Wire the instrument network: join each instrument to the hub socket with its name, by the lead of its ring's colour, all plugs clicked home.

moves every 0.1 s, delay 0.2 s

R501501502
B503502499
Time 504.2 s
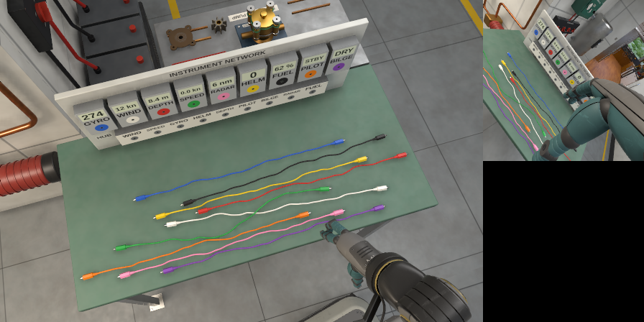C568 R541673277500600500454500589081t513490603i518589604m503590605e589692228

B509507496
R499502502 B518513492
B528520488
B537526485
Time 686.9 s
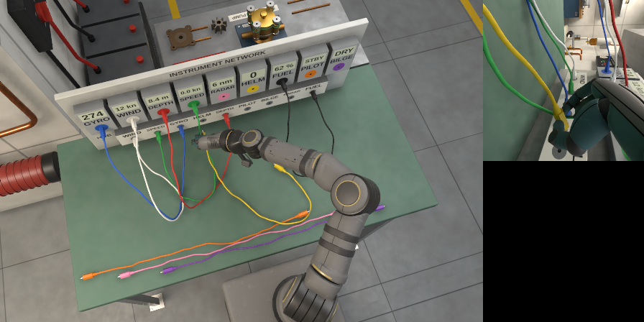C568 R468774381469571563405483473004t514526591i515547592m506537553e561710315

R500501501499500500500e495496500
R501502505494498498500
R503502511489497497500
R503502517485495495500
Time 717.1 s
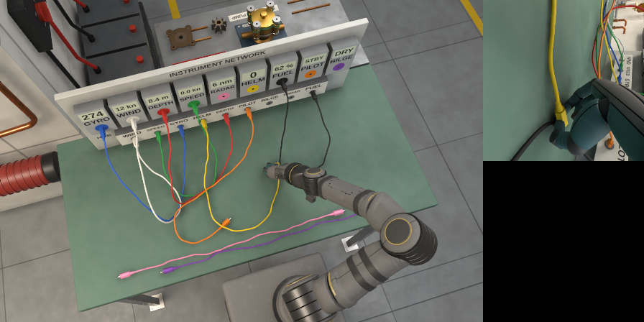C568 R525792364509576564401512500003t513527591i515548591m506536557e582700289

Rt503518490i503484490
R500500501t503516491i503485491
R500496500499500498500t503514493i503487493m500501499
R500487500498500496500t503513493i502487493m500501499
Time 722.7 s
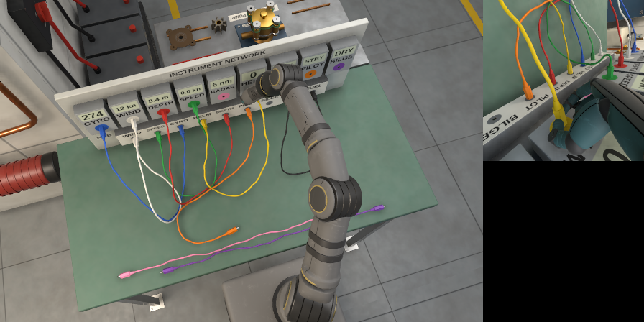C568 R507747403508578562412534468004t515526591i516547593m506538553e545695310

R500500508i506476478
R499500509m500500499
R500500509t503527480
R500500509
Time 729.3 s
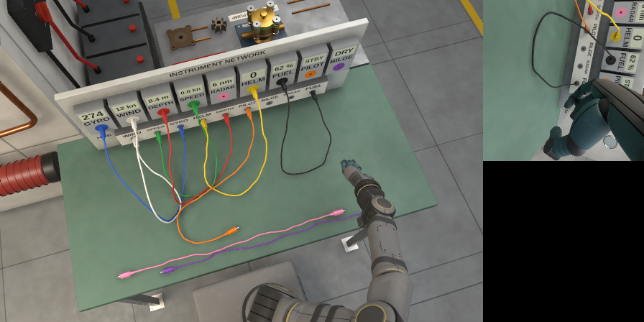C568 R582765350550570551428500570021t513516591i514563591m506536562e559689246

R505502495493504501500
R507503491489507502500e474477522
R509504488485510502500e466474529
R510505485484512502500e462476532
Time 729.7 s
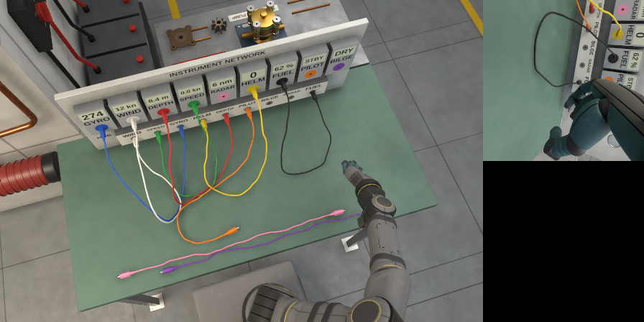C568 R583765349551572547430503572021t513516591i514563591m506536562e557687248

R511505483483514502500e462479532
R511505480484515501500
R512507477486517500500
R514513473491518498500
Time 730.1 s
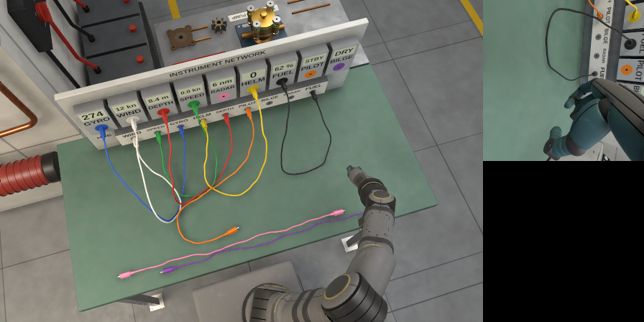C568 R586767343554580526440515579021t513516591i514563591m506536562e546679258

R518519470496519496500
R522528472502518495500
R524534476507516495500
R521535483510513496500
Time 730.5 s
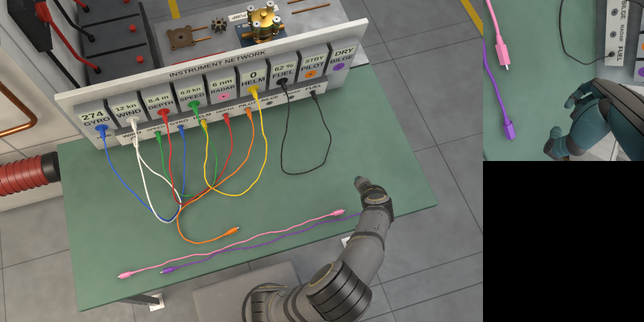C568 R591771334559581506458524588021t513516591i514563591m506536562e539676262

R517530489511510496500
R511522495510506497500
R507515499507504498500
R503509501504502499500
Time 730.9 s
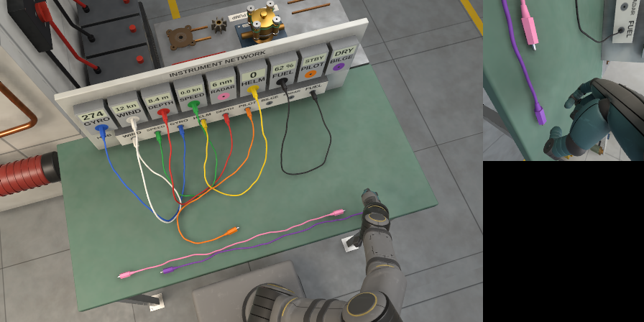C568 R598782328563577505472516595021t513516591i514563591m506536562e555685250

hold
hold
hold
R502504502t500503500i500497500
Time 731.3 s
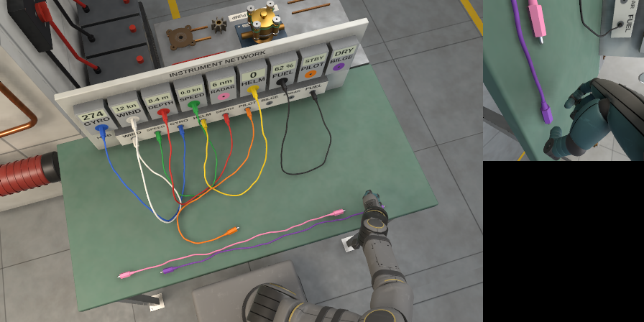C568 R599785328564576508475512596021t513516591i514563591m506536562e562693243

R504509503t501505500i501495500
R506513504
R505516503i501495500
R503515502t500502500i500495500
R501514501
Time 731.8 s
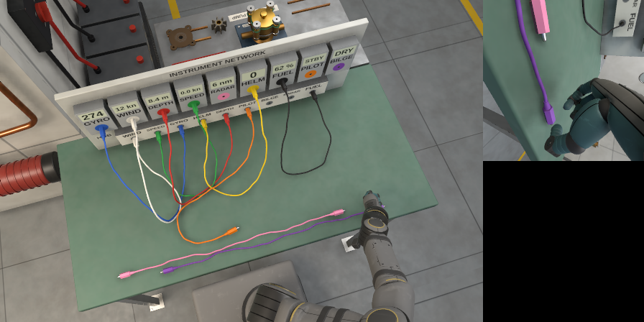C568 R600787329564576508475511596015t514520591i514559591m506536562e564695244

R501511501t500502500i500495500
R500508501t500503500i500495500
R500505501
Rt500503500i500496501
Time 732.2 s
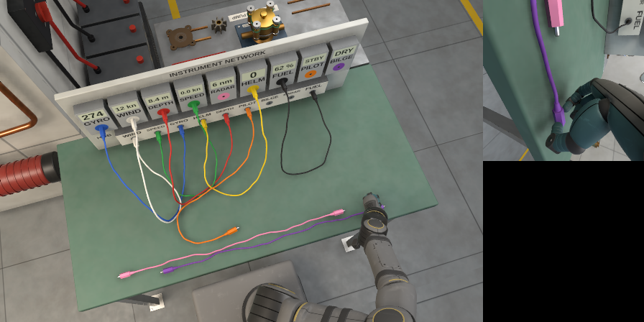C568 R601791329564576508475511596010t514522591i515554591m506536562e567699244

Rt500503500
R500503499500500500500t500504500i500497500
Rt501508496i502492495m500500499
Rt503517489i504484488m500500497
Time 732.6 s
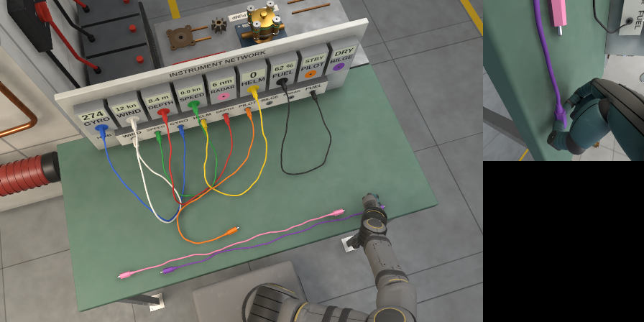C568 R601792330564576508475511596005t514525591i515550592m506536562e568700244

Rt504524483i506478482
R500501500499498500500t503523484i505479484m500500497
R500498500498495500500t503524483i505478483m500500497
R499493500495491500500t503524483
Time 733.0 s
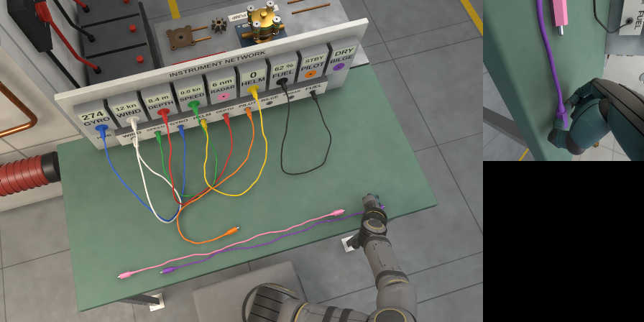C568 R601792329564576508475511596003t515527590i515549590m506537560e568700244

R499487502493485501500t502523483i505478484m500500497
R498481505491481501500t501519487i504482488
R498476507491478502500t500515490i503485491m500500497
R496473510491477503500t499511493i502489494
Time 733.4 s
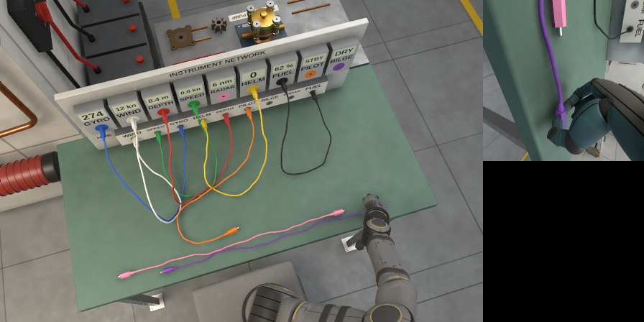C568 R601790329563577511466515593003t517527591i516548591m506537557e565695247

R494471512492477504500t498507496i501493497m500500498
R492470515493477505500t498505497i501495498m500500498e481485523
R489468517494477506500m500501498
R484467519496477506500t500506497i501494497
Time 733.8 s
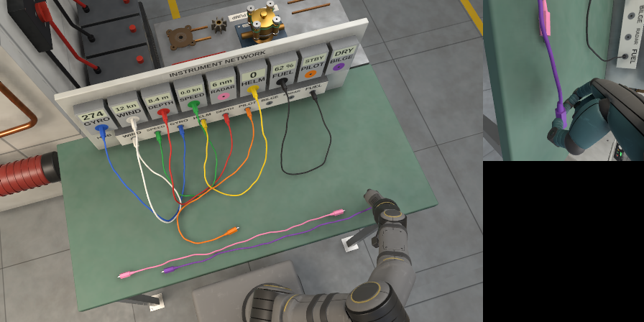C568 R600782333557580519443523579003t516527591i516548592m506537554e556686256

R479466521497477507500
R474466522499477507500t500508496i501492496m500501500
R469466523500477507500
R465467523502477507500t501510495i502491495m500500501
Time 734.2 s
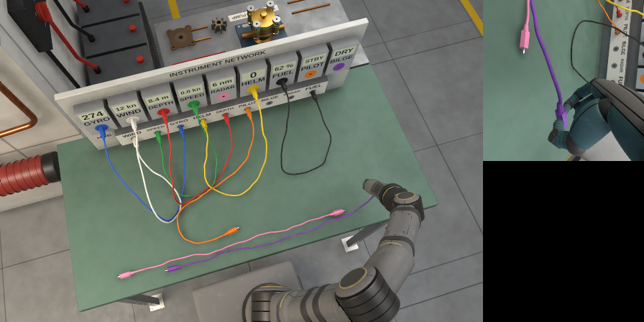C568 R595770339546584528423522560004t514527591i515548592m506538552e553683261

R460469523504477508500t501511494i502489493
R458473523506477508500t502513493i503488492
R455477522507478507500t502514492i502487491
R456482520509478507500i500487492
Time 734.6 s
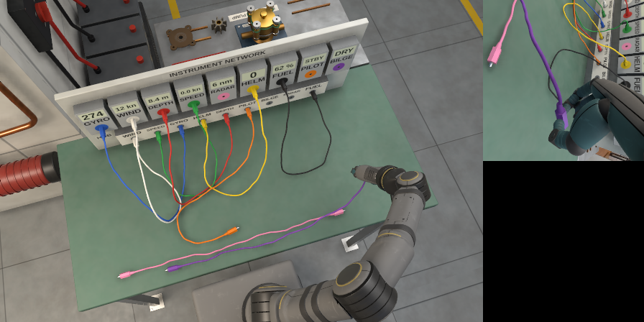C568 R583759347530587539408515537004t514527590i517548592m506538553e552683263

R459489518510479506500t502510495i502491495m500500499
R466495515510481506500t501508496i501492496
R475501512509485504500
R484504508507489503500
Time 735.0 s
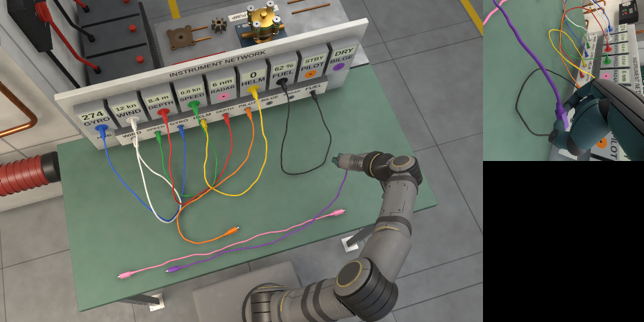C568 R568752354511584553401505514004t514527590i516548592m506538553e553684264

Rm500500501
hold
hold
hold
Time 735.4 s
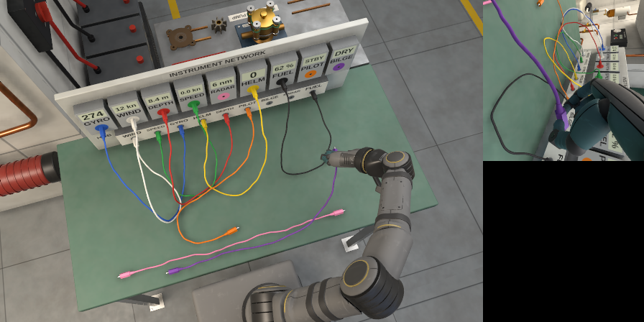C568 R561752358500580561400500499004t514526590i515548592m506538552e556687265

hold
R499501500 B500499500
R497501500 B500498500
R495501499 B500496500
R493501498 B500494500
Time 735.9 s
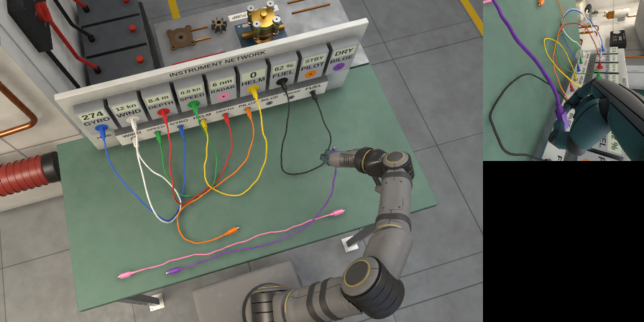C568 R561752358499579561400500499004t514526590i515548592m506538553e557687265

R492501498 B500492500
R490501497 B500490500
R488501497 B500489500
R486501496 B500488500
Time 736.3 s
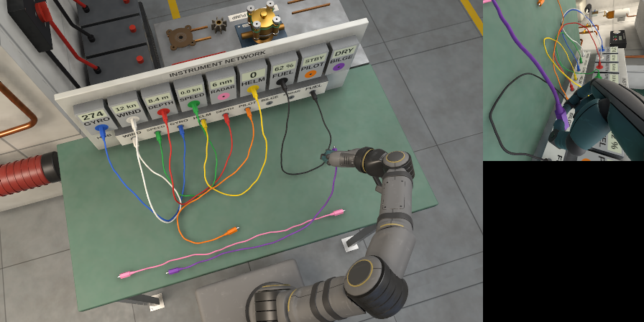C568 R561752358499579561400500499004t514526590i515548592m506538553e558686265

R484501496 B500487500
R483501495 B500486500
R482501495 B500485500
R481501495 B499484500
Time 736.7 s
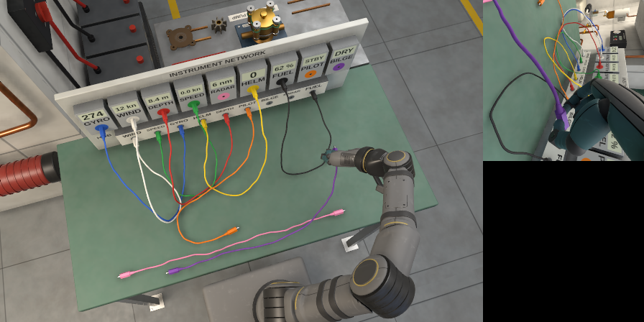C568 R561752358499579561400500499004t514526590i515548592m506538553e560684266

R480501495 B499483500
R480501494 B500483500
R480501495 B500483500
R479501495 B500483500
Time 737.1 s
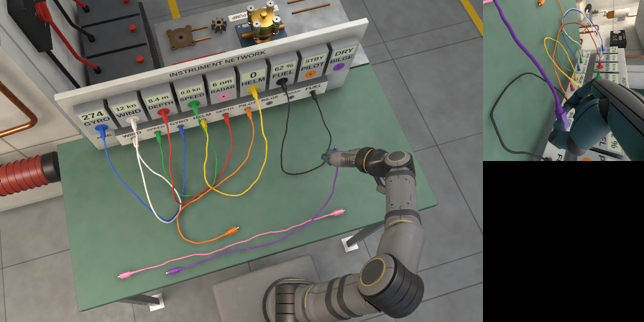C568 R562752358499579561400500499004t514526590i515548592m506538553e563681266

R480501494 B500484500
R480501494 B500484500
R481501495 B500485500
R483501495 B500485500
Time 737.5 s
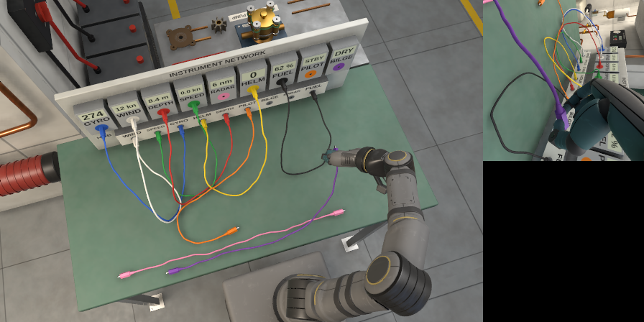C568 R562752358499579561400500499004t514526590i515548592m506538553e565679266

R484501495 B500486500
R484501496 B500488500
R486501496 B500490500
R487502497 B500491500
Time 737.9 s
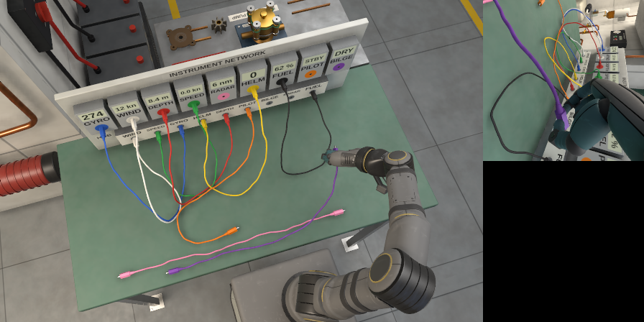C568 R562752358499579561400500499004t514526590i515548592m506538553e566676267

R490501498 B500492500
R492501498 B500493500
R494501498 B500495500
hold
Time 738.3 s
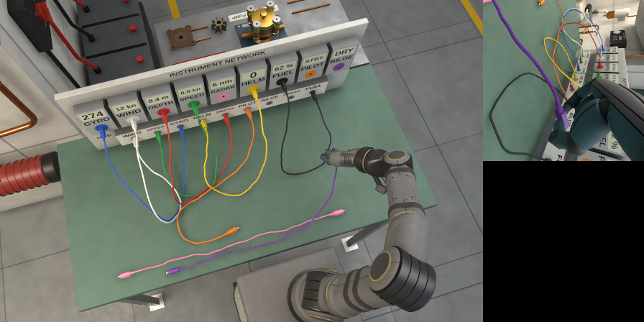C568 R561752358499579561400500499004t514526590i515548592m506538553e566675268

hold
R499501500
Rt502508497
hold
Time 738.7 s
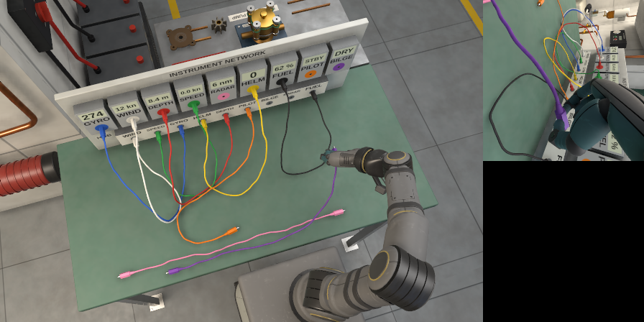C568 R561752358499579561400500499004t514526590i515548592m506538553e565674268

hold
R498499502
R495496504499499502500
R488491509498498504500
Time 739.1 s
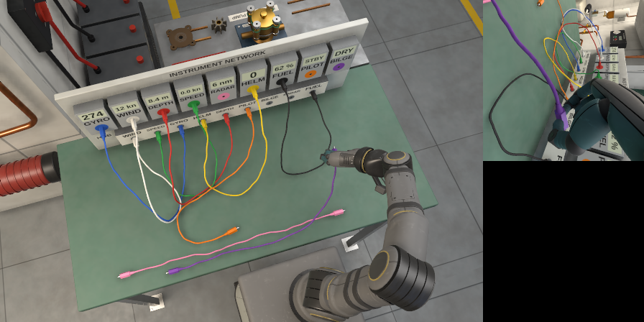C568 R561752358499579561400500499004t515526591i515548592m506538553e565674268

R482485514496496506500
R472477521494494510500
R464472527493493513500
R458472531492492517500
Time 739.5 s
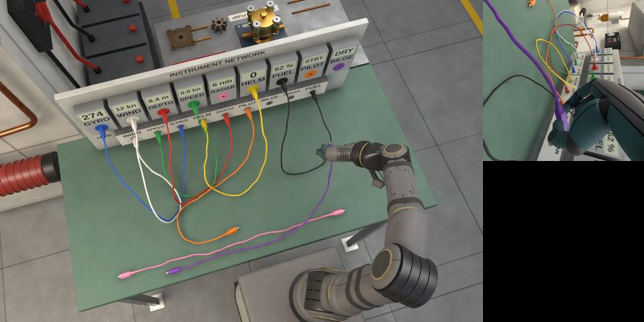C568 R556748361494581558400495496004t515526591i515548592m506538553e567675269

R456476532492492519500
R456484532493492521500t501509496i502492495
R457494531494493521500t501511494i502490493
R459510530496494522500t501513493i502489492
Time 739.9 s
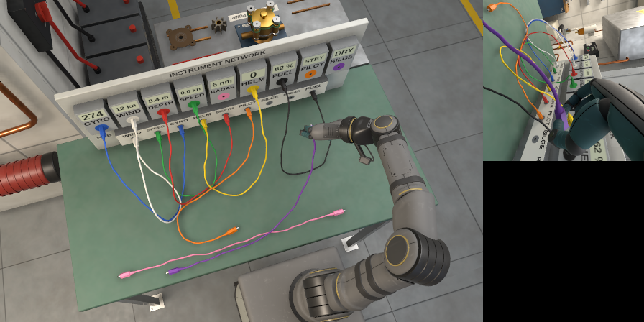C568 R542739371473583549404476488004t515526591i515548592m506538553e576680278

R461524529498495522500t502515492i502487491
R467540528500497520500t503517491i500484489
R473552528502498518500t503519489i501482487
R480559528503499514500i504482487
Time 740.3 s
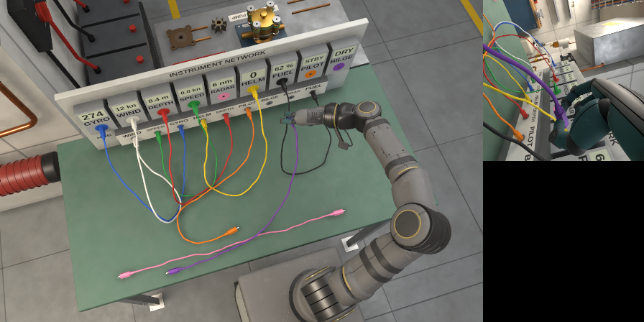C568 R528742380450575543414452483004t514527590i517548591m506538553e585691292

R486562528503499512500i504484488
R491557525503500508500t502519489i504483489
R495548522502500506500t502518490i504484490
R498534517t501517491i503485491
